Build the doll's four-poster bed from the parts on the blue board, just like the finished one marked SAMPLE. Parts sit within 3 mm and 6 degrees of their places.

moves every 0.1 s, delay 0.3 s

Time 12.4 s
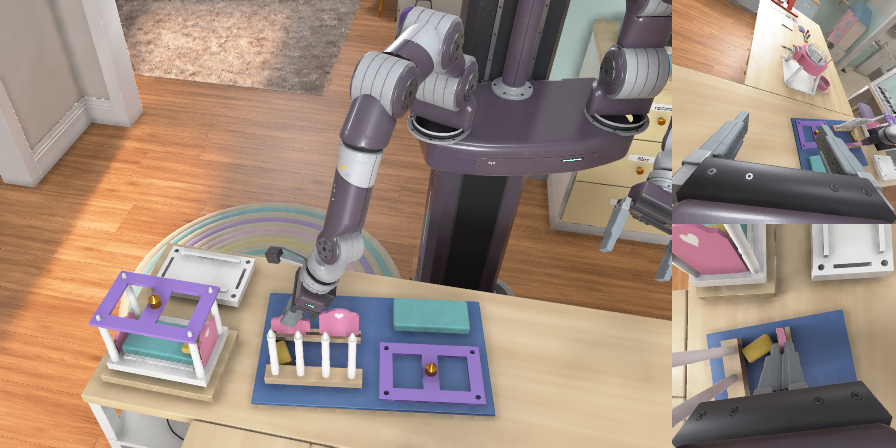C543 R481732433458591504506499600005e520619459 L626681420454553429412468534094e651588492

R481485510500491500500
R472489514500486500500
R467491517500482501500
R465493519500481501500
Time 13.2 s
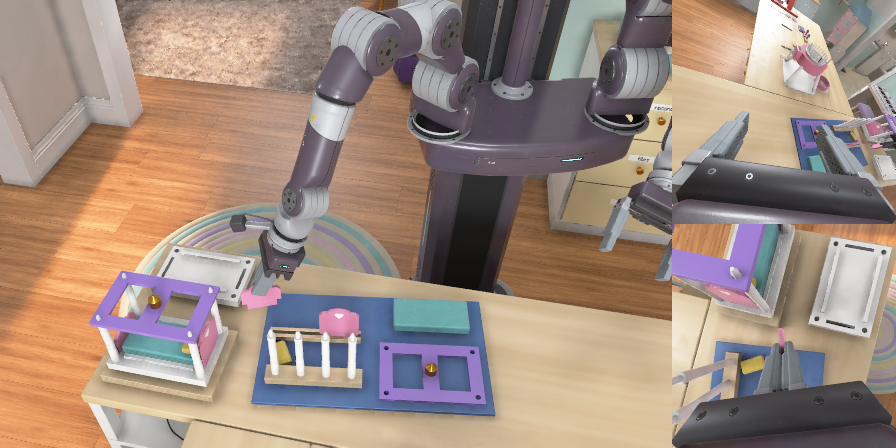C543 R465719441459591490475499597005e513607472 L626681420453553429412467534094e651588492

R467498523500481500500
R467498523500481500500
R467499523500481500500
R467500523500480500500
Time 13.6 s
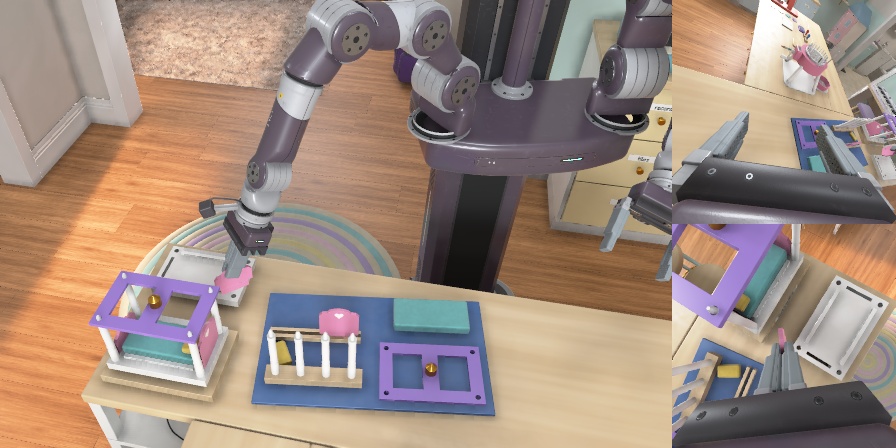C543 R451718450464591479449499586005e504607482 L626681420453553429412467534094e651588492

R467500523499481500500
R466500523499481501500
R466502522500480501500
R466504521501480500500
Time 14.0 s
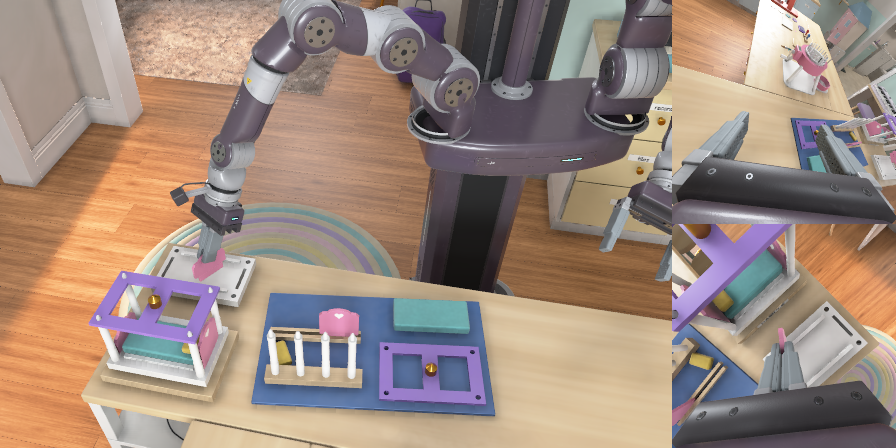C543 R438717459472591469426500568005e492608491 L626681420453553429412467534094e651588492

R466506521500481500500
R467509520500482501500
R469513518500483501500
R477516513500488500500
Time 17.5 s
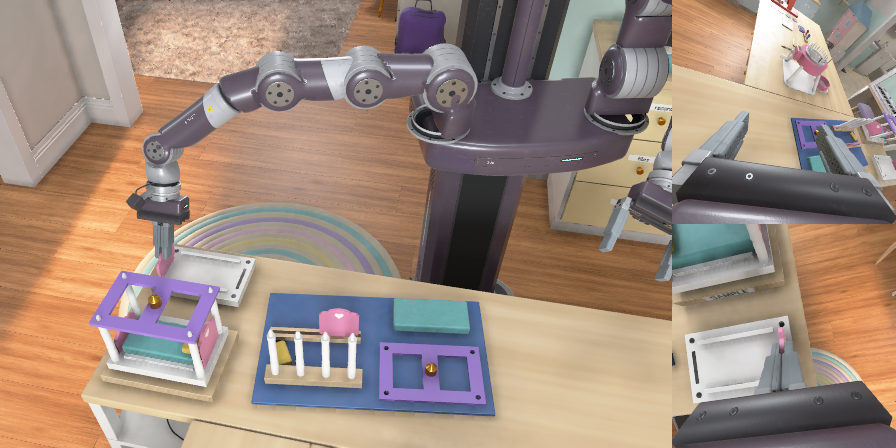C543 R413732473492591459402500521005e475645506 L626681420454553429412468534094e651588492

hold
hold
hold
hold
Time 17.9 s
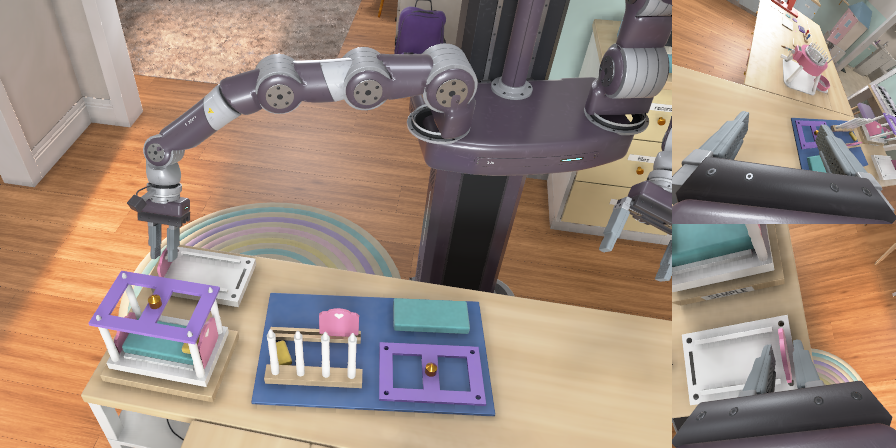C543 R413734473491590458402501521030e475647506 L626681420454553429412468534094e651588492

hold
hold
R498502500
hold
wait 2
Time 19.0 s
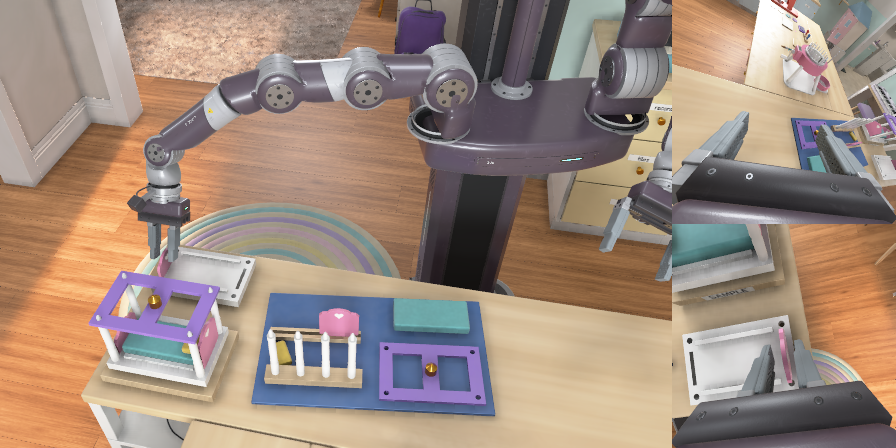C543 R413732473491590458402501521030e475645506 L626681420454553429412468534094e651588492

R535465491501511499505
R542471490501513499500
R545477490501514499507
R547482489501515499500
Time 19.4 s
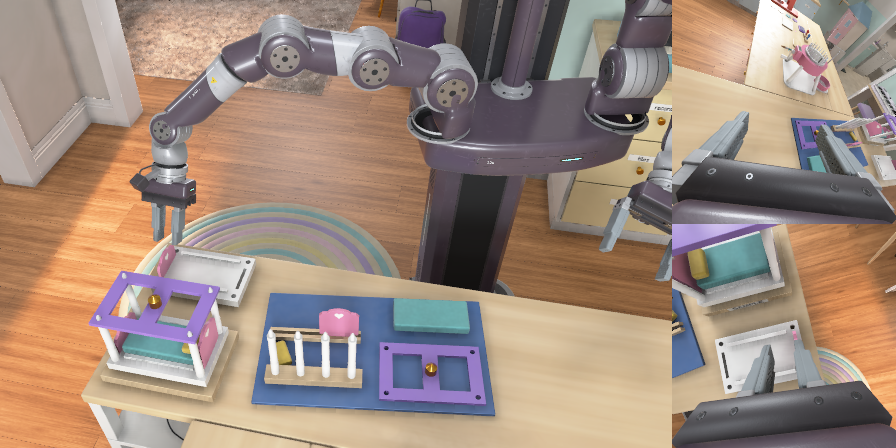C543 R420717471488591459404500528030e480623504 L626681420454553429412468534094e651588492

R548485488500515498507
R549488488500515498500
R551491488501515498507
R551494489501515498500
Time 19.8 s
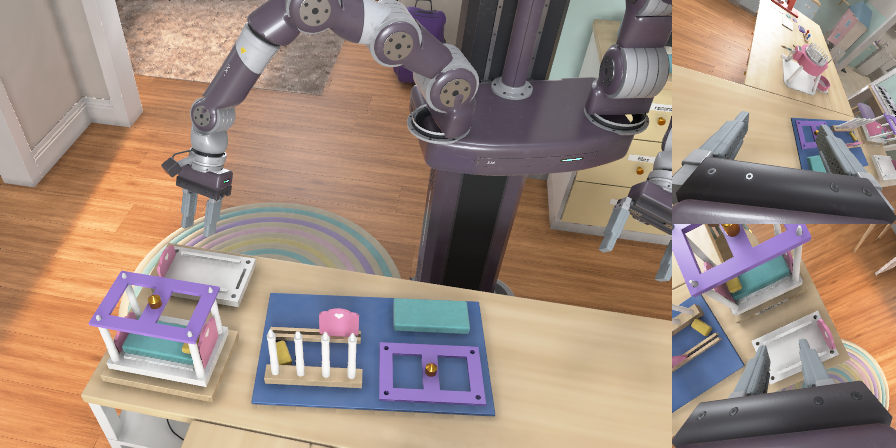C543 R439706466480591464412499548042e493601500 L626681420454553429412468534094e651588492

R551496489501516498508
R552499490501516499500
R553501490500516499507
R554502490500516498500
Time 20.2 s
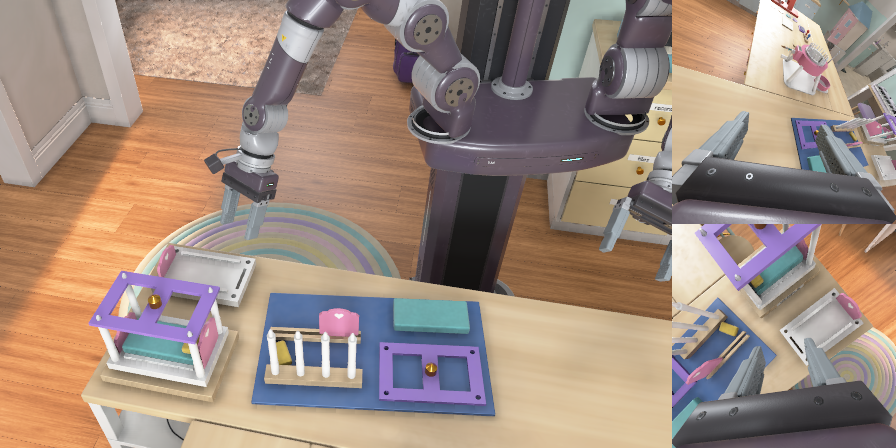C543 R460701461473592470425500566056e508589495 L626681420454553429412468534094e651588492

R553504490500515498507
R553506489500515498500
R552508489500516498508
R553510489500516497500
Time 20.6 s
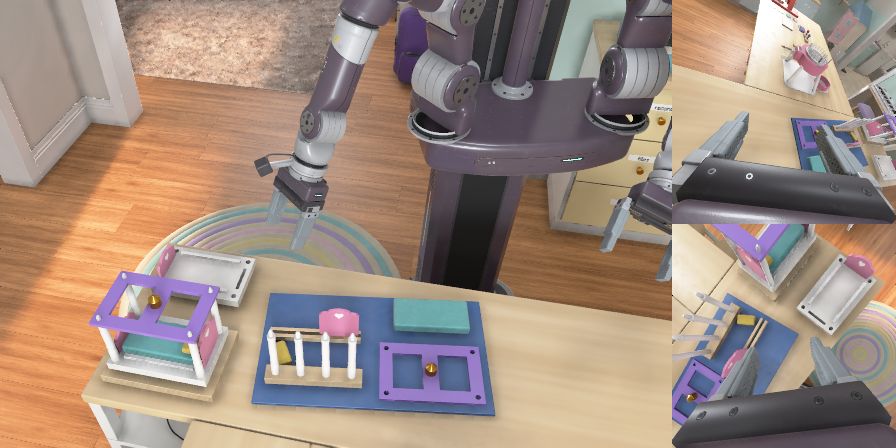C543 R482700457468592478443499582071e527587493 L626681420454553429412468534094e651588492

R553512490500516497500
R552514490500515498500
R551517490500515498500
R551521490500515498500
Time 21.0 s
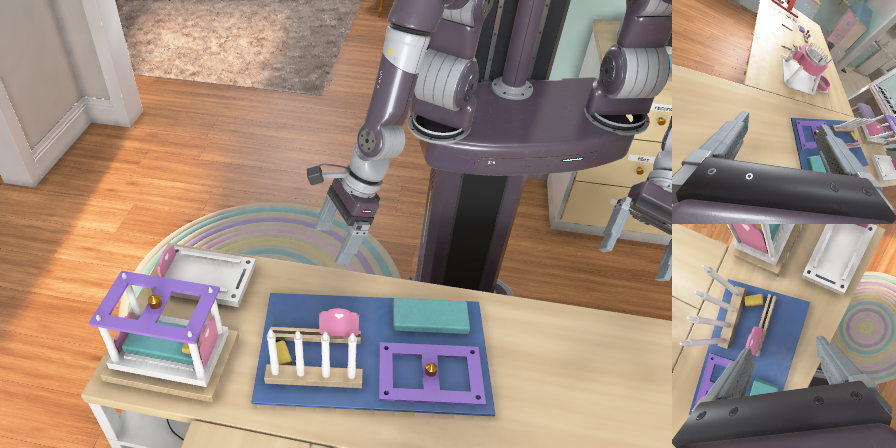C543 R505702452465593487463499593086e541588490 L626681420454553429412468534094e650588492

R550524490500514498500
R547529491500513498500
R543534492499513498500
R534540494499510498500
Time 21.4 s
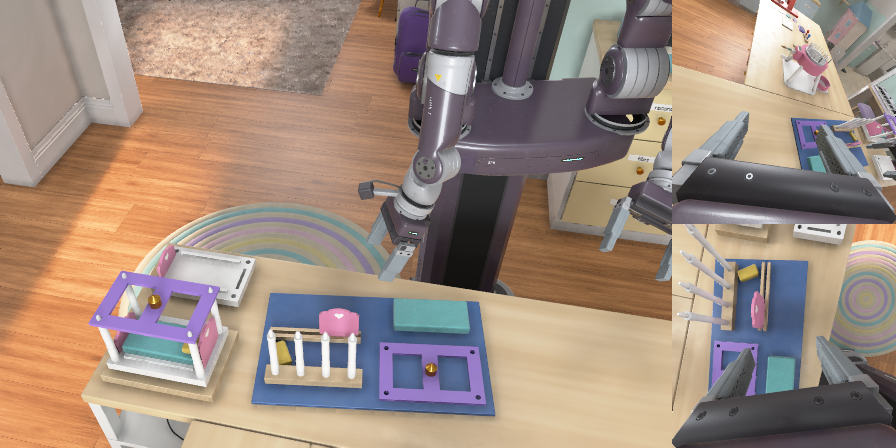C543 R526708448463593496485499599086e550592482 L626681420454553429412468534094e650588492

R526542496499507498500
R515536498500504498500
R506526499499502498500
R501516500
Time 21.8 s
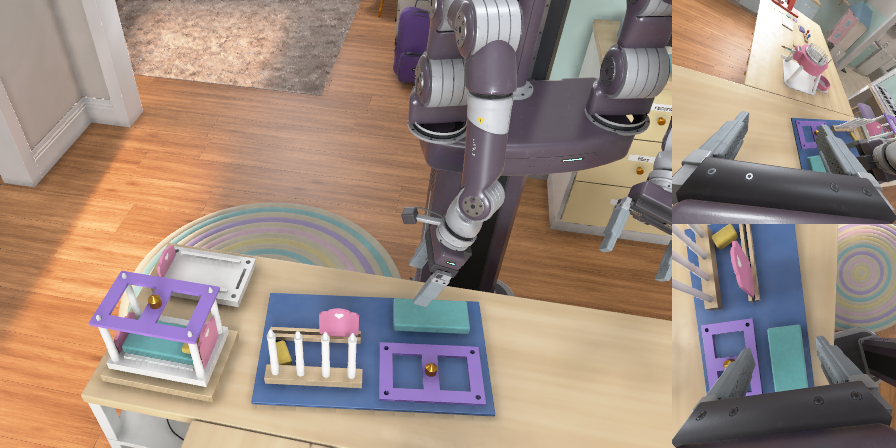C543 R544722445463593502502499600086e561604471 L626681420454553429412468534094e650588492

R500509501
hold
R499502501
R499501501500500500500
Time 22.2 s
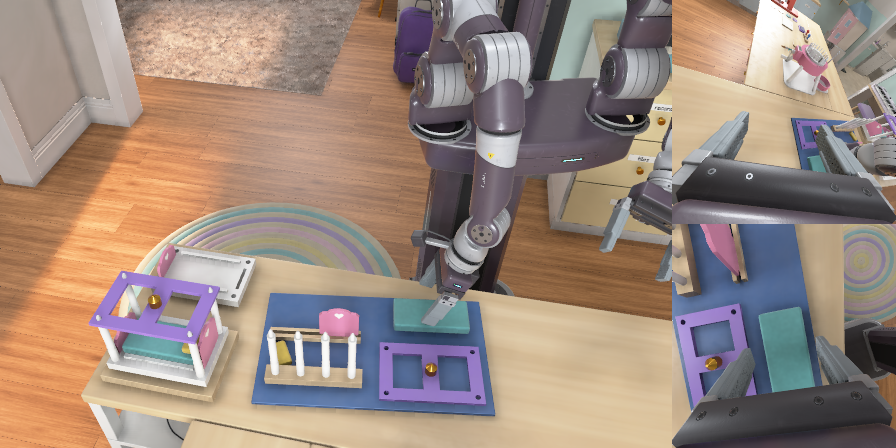C543 R548733444464593503507499600086e563613465 L626681420454553429412468534094e650588492

hold
hold
hold
hold
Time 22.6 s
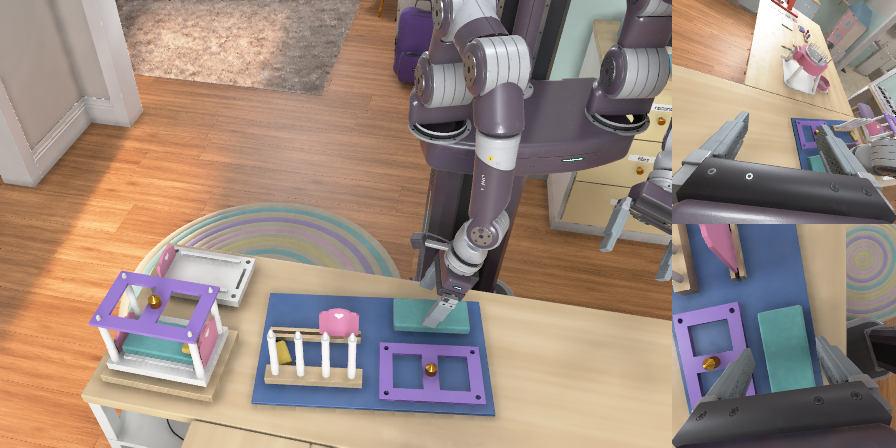C543 R548734444465593503506499600086e564614465 L626681420453553429412468534094e650588492

hold
hold
R499500502
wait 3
R496506502
R495513502
R496516502
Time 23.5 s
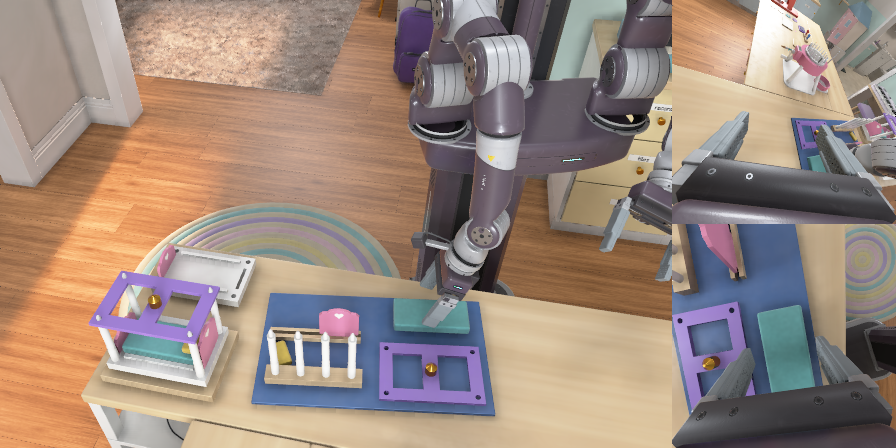C543 R548734444465593503506499600086e564614465 L626681420453553429412468534094e650588492

R498515501
R499510501
R499505501
hold
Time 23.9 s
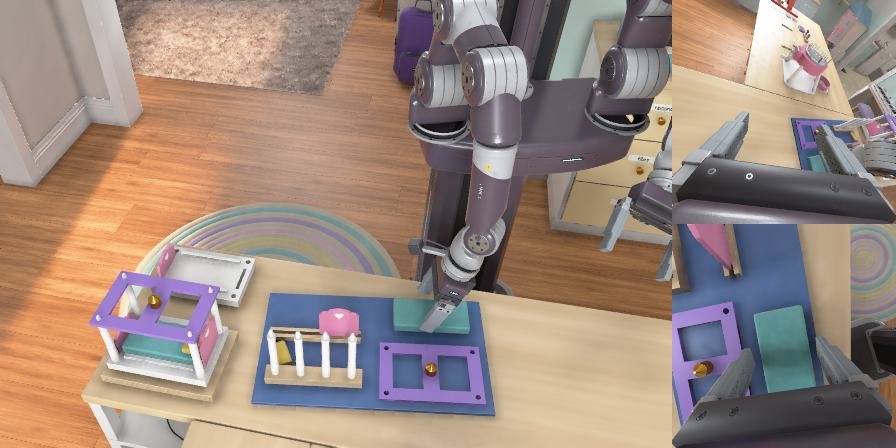C543 R547739444464593503506499600086e563618464 L626681420454553429412468534094e650588492

hold
hold
R499500501500500500480
hold
hold
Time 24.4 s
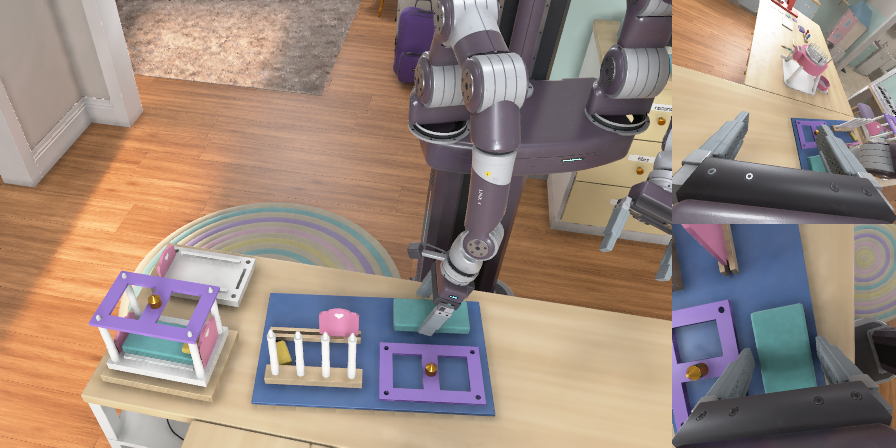C543 R547741444464593503506499600086e563620463 L626681420453553429412468534094e650588492

hold
R498501501500500500493
R498500501500500500504
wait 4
R495494502
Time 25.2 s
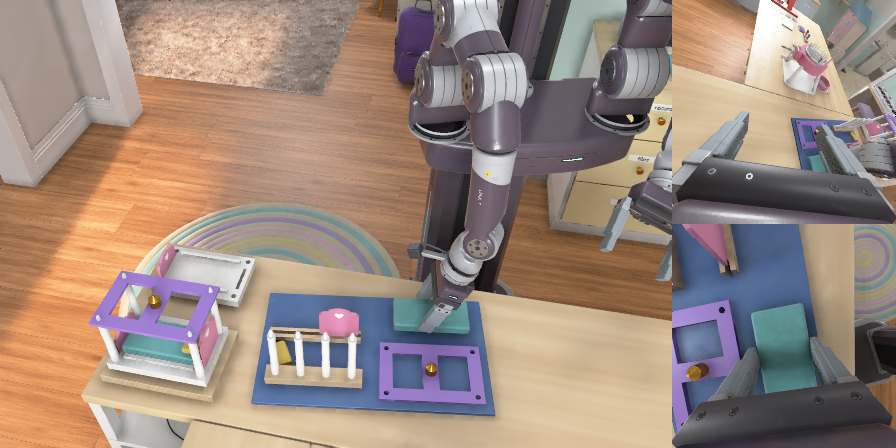C543 R547741444464593503506499600071e563620463 L626681420454553429412468534094e650588492

R490487504
R477482507500501500500
R464481510
R454483513500502501500
R450485514500502501500
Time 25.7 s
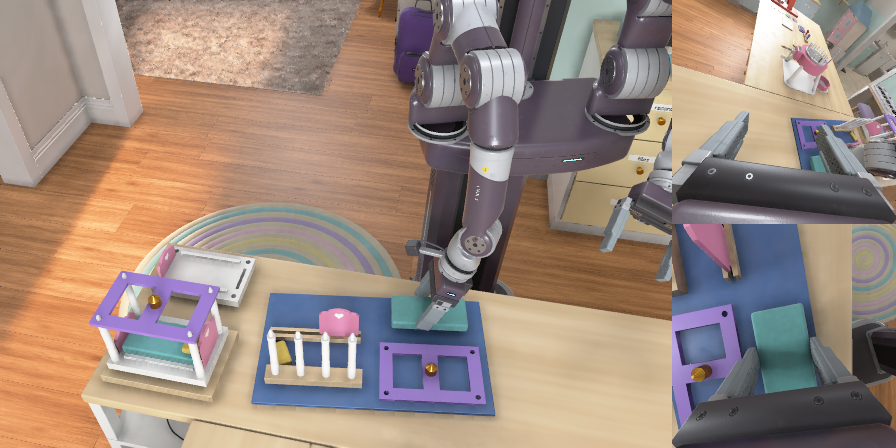C543 R545739445465593503506499600071e562618464 L626681420453553429412467534094e650588492

R449486515500502501500
R448487515500502501500
R448489515500502502500
R448490514500502502500
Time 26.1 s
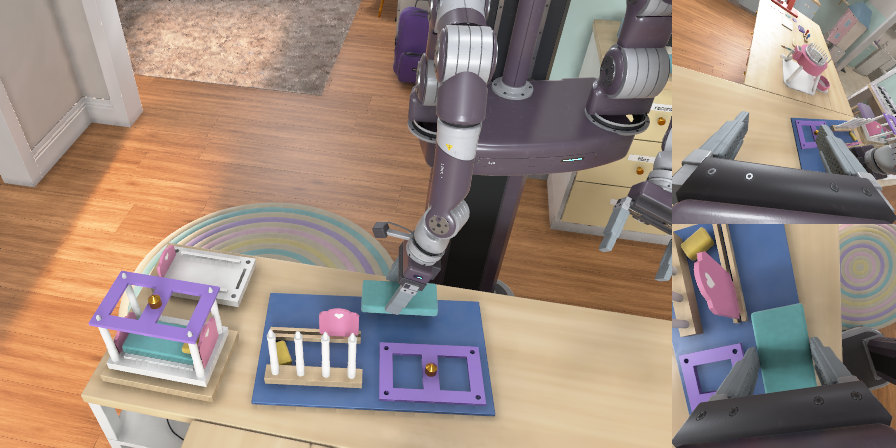C543 R529731449465594504509499600071e550611469 L626681420453553429412467534094e651588492

R448490514500502501500
R447491514500502501500
R446492514500502501500
R447492514501502501500
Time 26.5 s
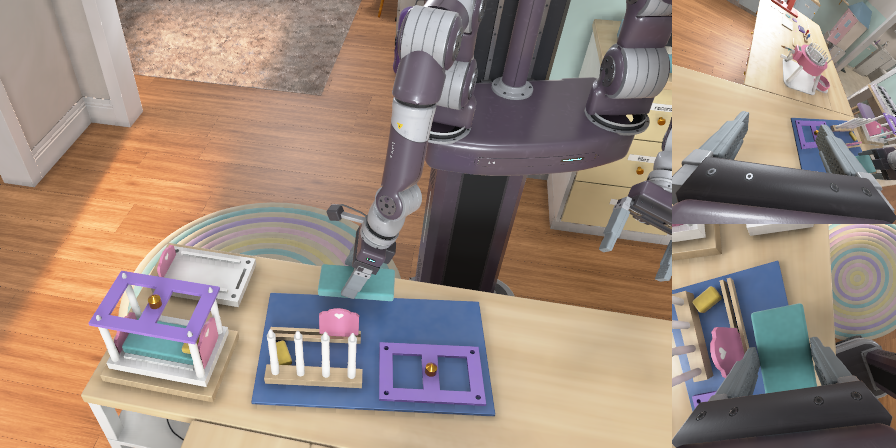C543 R508726454465594504511500599071e537607475 L626681420453553429412467534094e651588492

R447492514501502501500
R447493513500502501500
R447494513500502501500
R447494513500502501500
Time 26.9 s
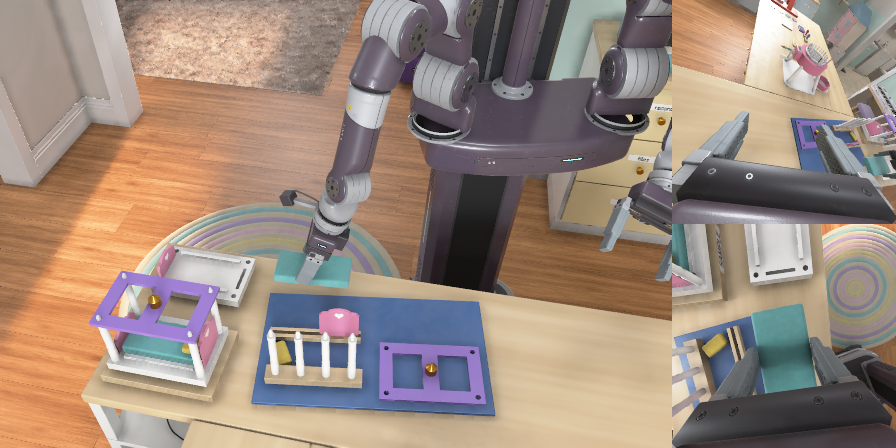C543 R486723460465594505514500599071e523605479 L626681420453553429412467534094e651588492

R447495512500502501500
R447496512500502501500
R446498512500502501500
R446499512500502500500
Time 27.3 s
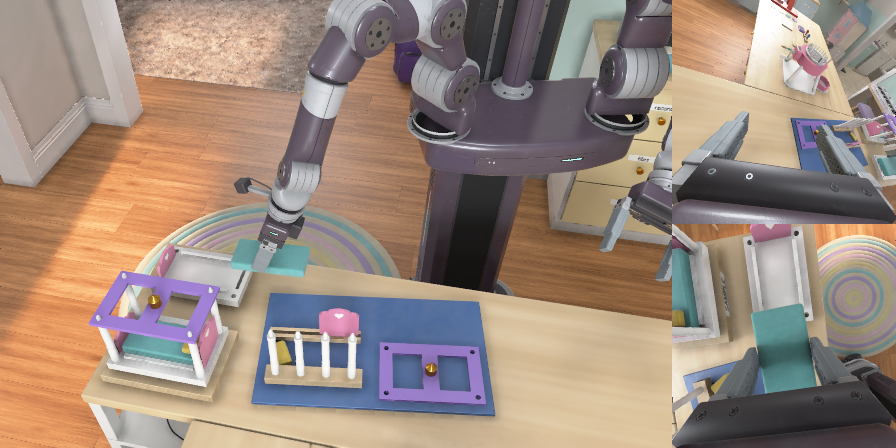C543 R465720465465594506517500599071e510605482 L626681420453553429412467534094e651588492

R449501511500502500500
R454504510
R466508507500501501500
R479510504
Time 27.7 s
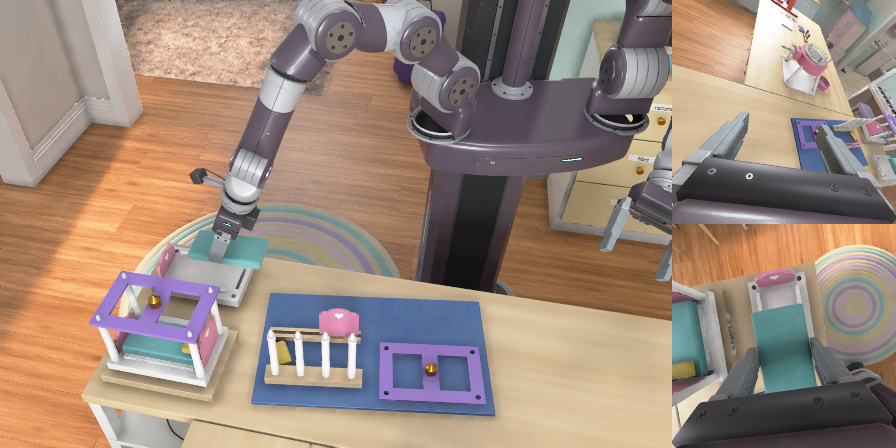C543 R443719470466594507520500598071e497608485 L626681420453553429412467534094e651588492

R490509502
R496506501
R498504501
hold
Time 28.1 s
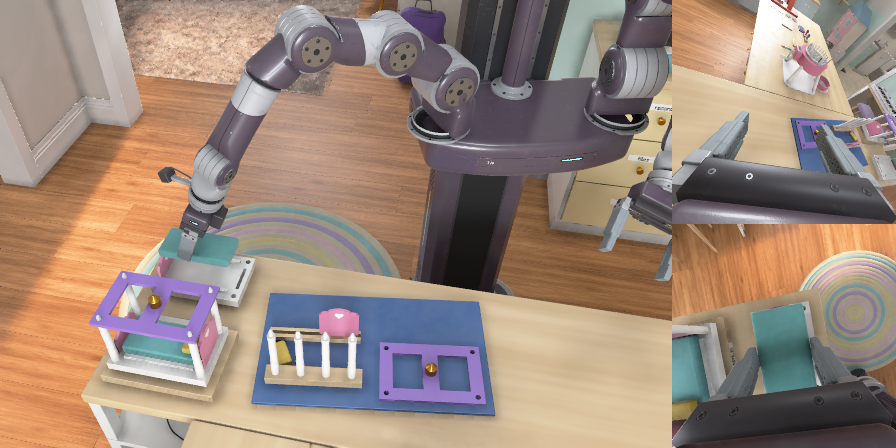C543 R430722473466594508522500598071e490615487 L626681420453553429412468534094e651588492

hold
R499501500
hold
hold
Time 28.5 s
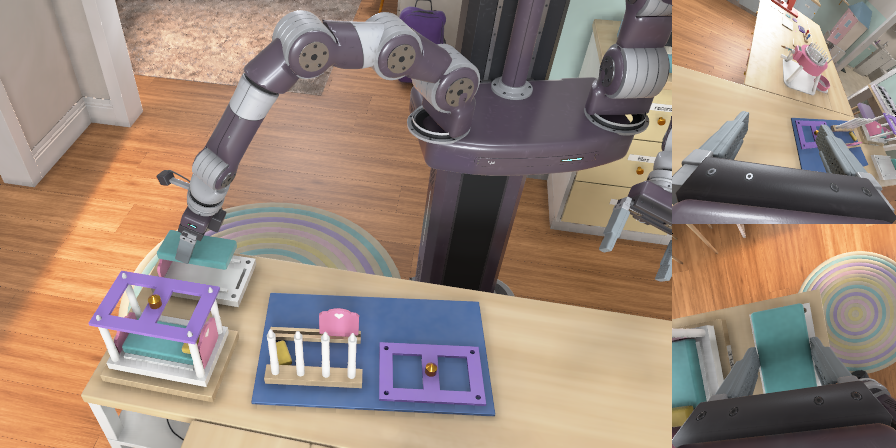C543 R429723473465593508521500598071e489616487 L626681420454553429412468534094e651588492

R499504500497500500500
R500508498495500500500
R501510497494500501500
R501511498494500501500
R500515499
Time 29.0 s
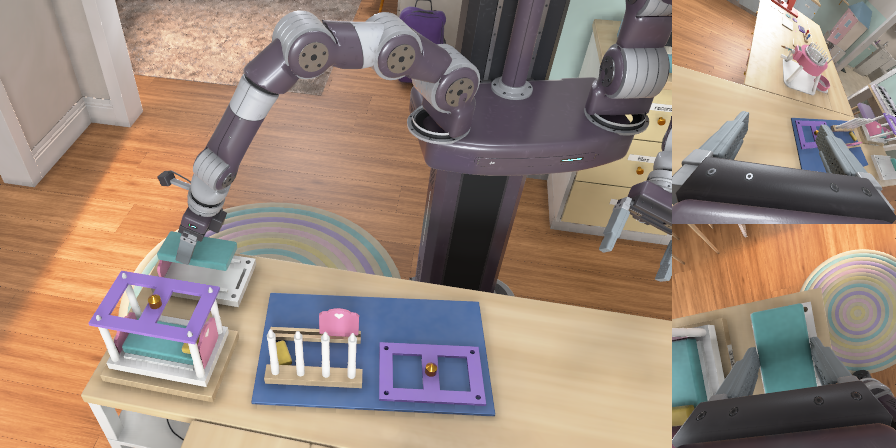C543 R429724472465594505522502598071e489617487 L626681420453553429412468534094e651588492

R499519500
R498518500
R497513500499500500500
R498509501
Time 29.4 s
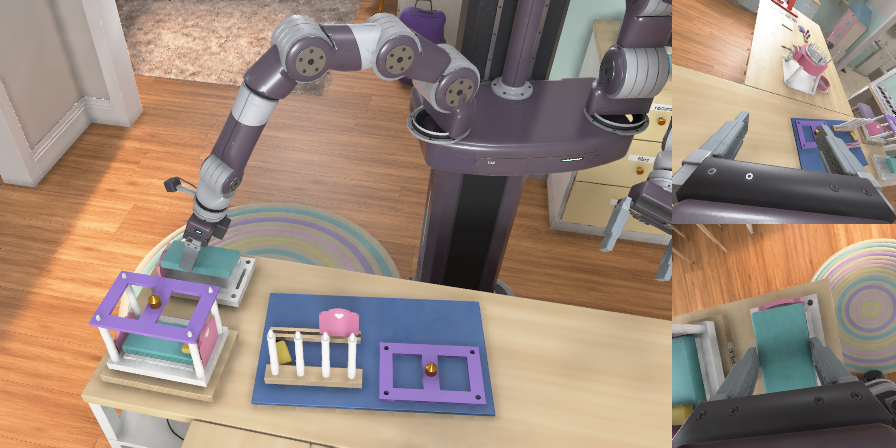C543 R430730471464593500522509597071e488619488 L626681420453553429412468534094e651588492

R498506502
R498504503
R499503504501500500500
R499503503504500499500
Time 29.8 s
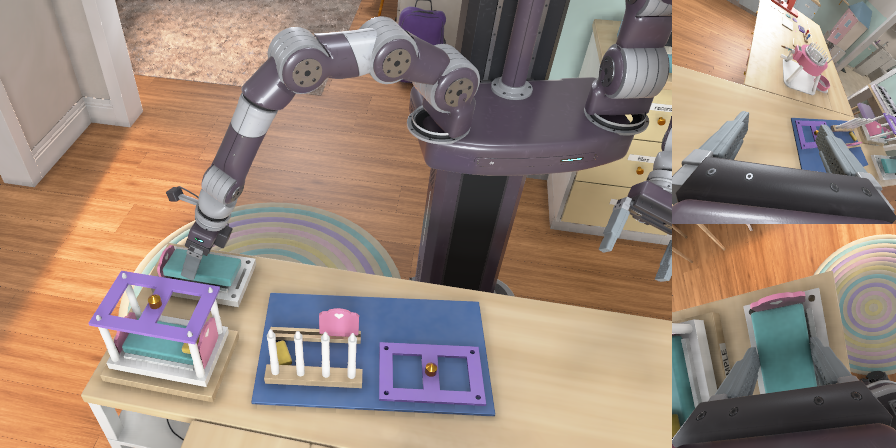C543 R430735471464593499522509597071e486624488 L626681420453553429412468534094e651588492

R498504501506500498500
R497504499506500498500
R498504498505500499500
R498502498
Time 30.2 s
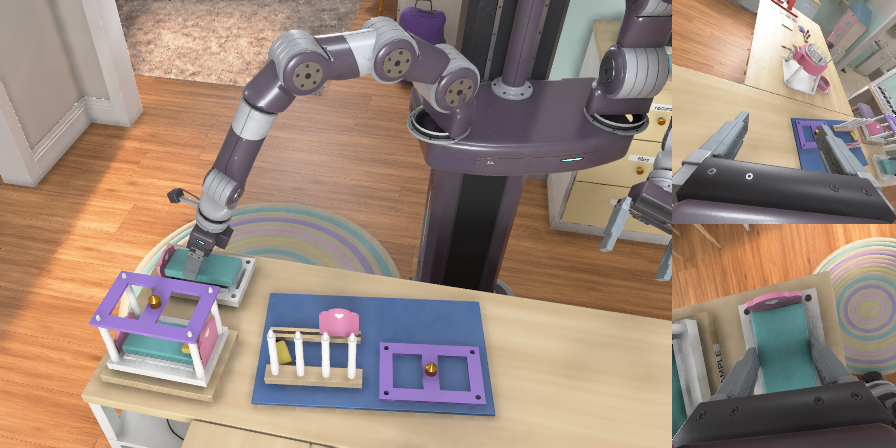C543 R431736472465594503522505597071e486625488 L626681420454553429412468534094e651588492

hold
hold
hold
hold
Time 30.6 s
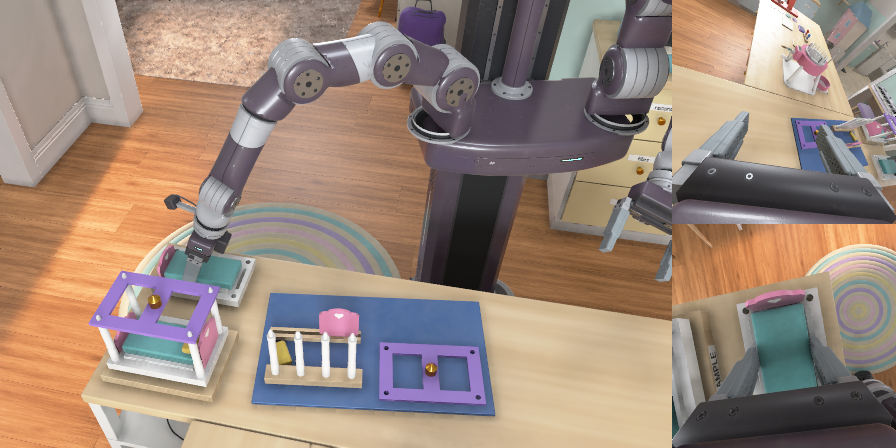C543 R430737472466594508522500598071e486627485 L626681420453553429412468534094e651588492

hold
R498502500
hold
hold
R498501501500500500500
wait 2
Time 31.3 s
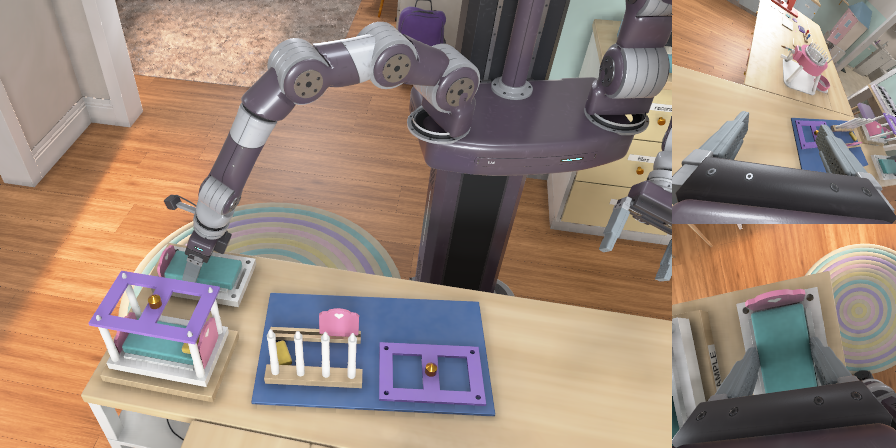C543 R430737472466594508522499598071e486628485 L626681420453553429412468534094e651588492

hold
R498501501500500500515
hold
hold
R498500500
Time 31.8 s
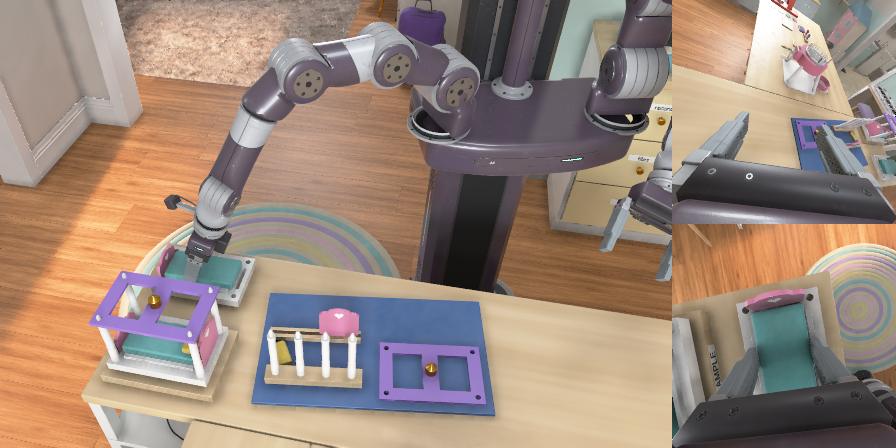C543 R430737472466594508522499598071e486628485 L626681420454553429412468534094e651588492

R498498500
R499493499500499500500
R501490498500496500500
R505490494500492500500
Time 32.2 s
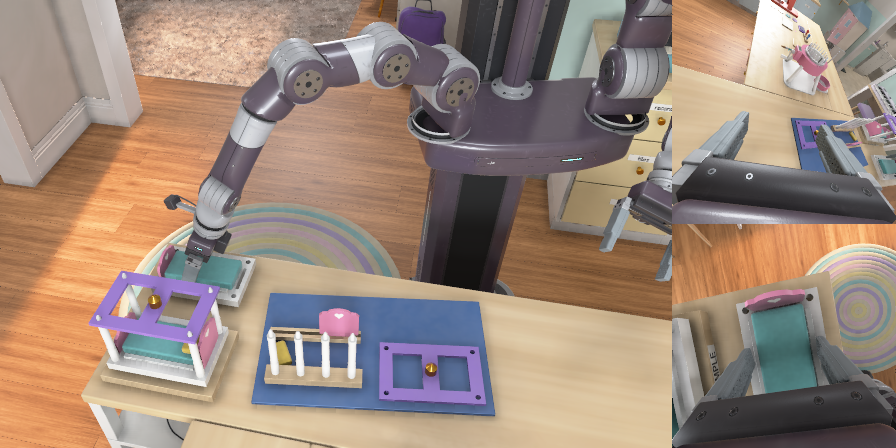C543 R430737472466594508522499598086e486628485 L626681420454553429412468534094e651588492

R509492491500487500500
R512493488500484500500
R514495487500482500496
R514496486500481500500
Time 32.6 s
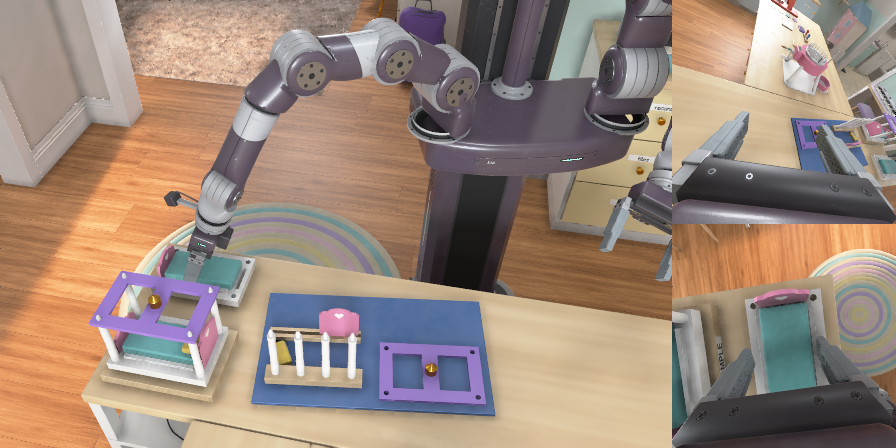C543 R432733470465594505513499599086e488624485 L626681420454553429412468534094e651588492

R514497486499480500496
R514497486499481500500
R515498486500481500496
R515498486500481500500
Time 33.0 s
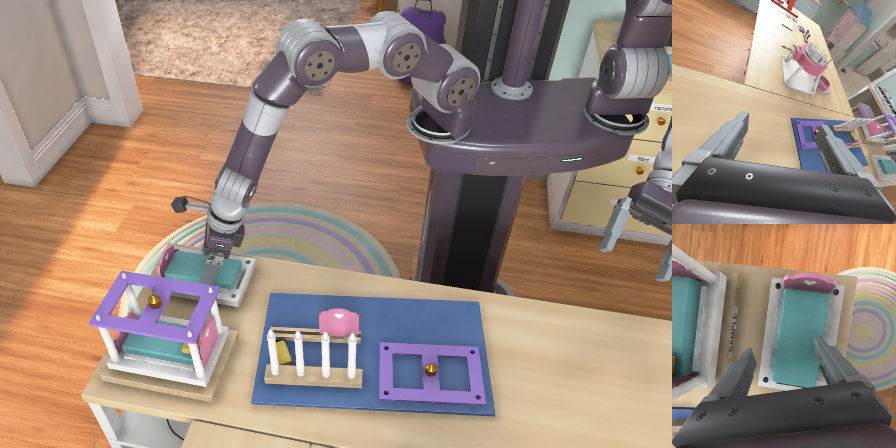C543 R439731464465593496486499599078e491619484 L626681420454553429412468534094e651588492

R514499486499481500496
R513499485499481500500
R514499485499481500496
R514499485500481500500
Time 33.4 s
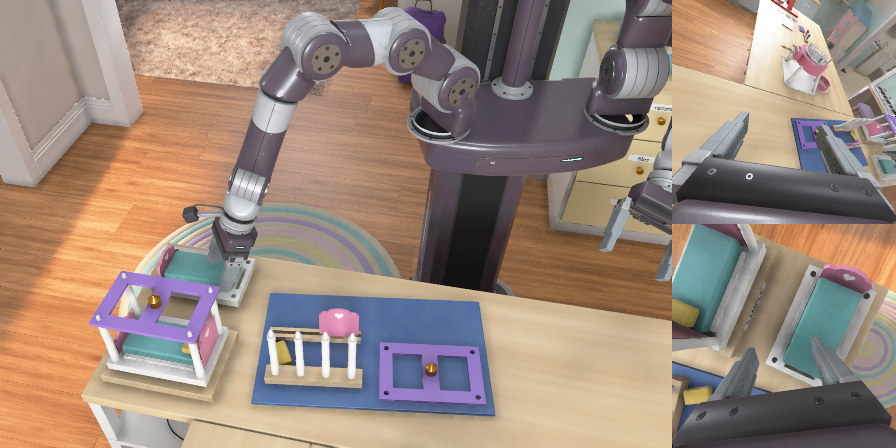C543 R446729458467593486459499591070e493615483 L626681420454553429412468534094e651588492

R514499485500481500496
R514500485499481500500
R514500485499481500496
R513500484499481500500
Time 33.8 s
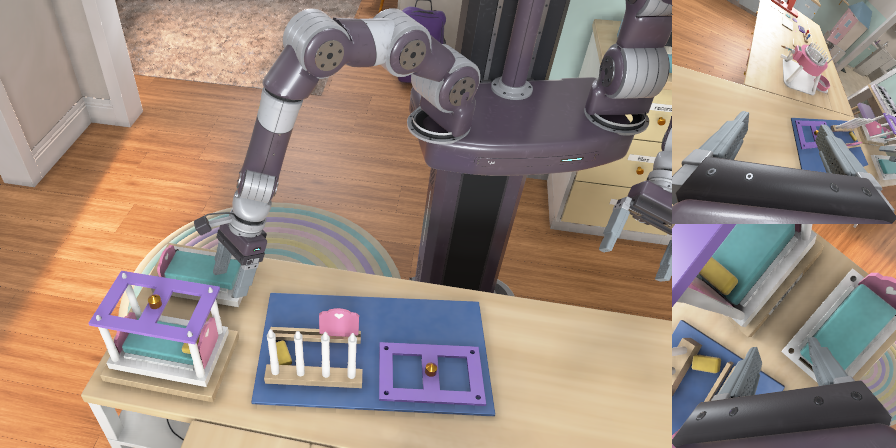C543 R452729451471593477435499576062e494613482 L626681420454553429412468534094e651588492

R513501484499481500496
R513502485500481500500
R513501484500481500496
R513501484500481499500
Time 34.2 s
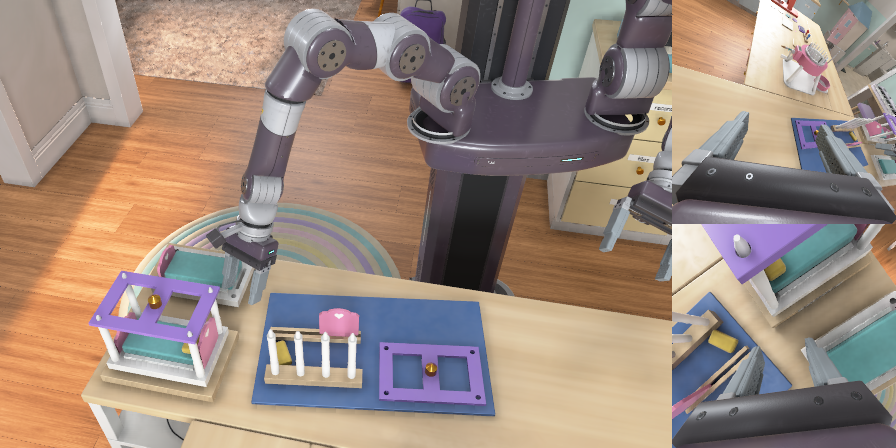C543 R458728444479593469417500555054e495612480 L626681420454553429412468534094e651588492

R512501484499481499500
R513502484499481500500
R513503484499480500500
R512503484500481500500
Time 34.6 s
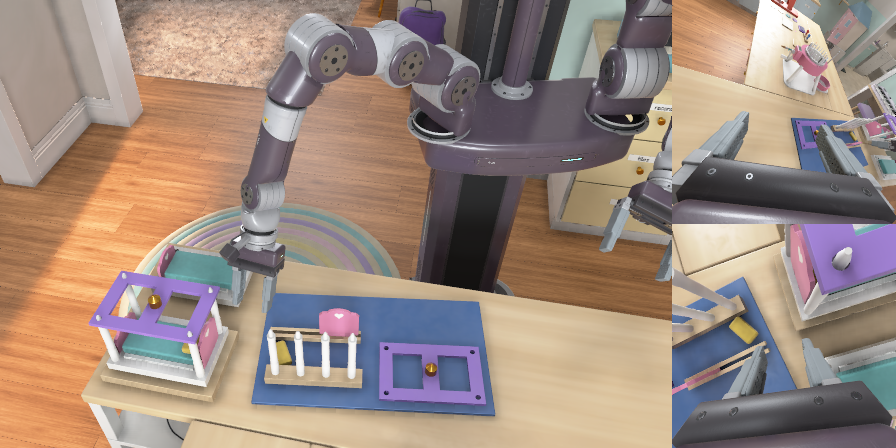C543 R464729437489593464405500530050e495613477 L626681420454553429412468534094e651588492

R512504484500481500497
R512505484499481500497
R512506485499481499500
R511507485500482499500
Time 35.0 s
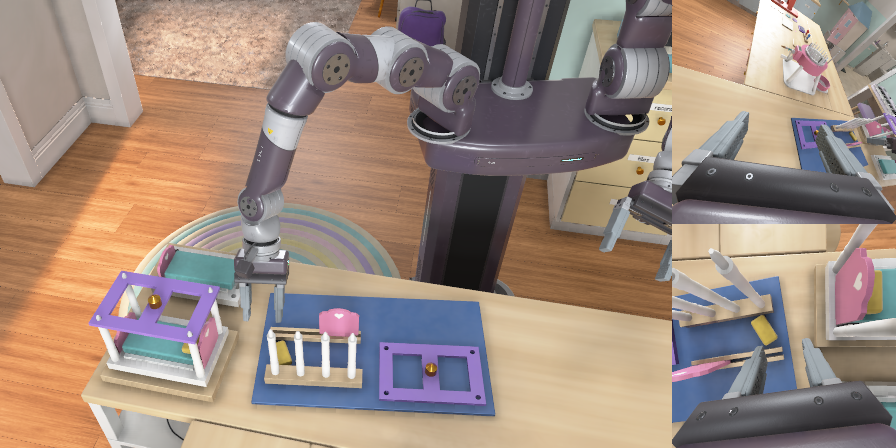C543 R470730430499593462400500502049e496615473 L626681420454553429412468534094e651588492

R509509487500485500500
R507511491499489500500
R504511495499493500500
R501509499
